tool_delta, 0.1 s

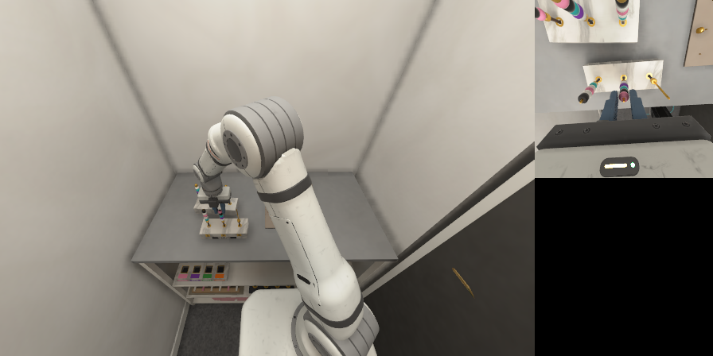R -196 604 441, 0 100 1, 100 0 3, 20. Base. Camera 1617, 0 69 72, 100 0 0

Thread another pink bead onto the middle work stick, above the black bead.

R500500500500500500512 B500500500
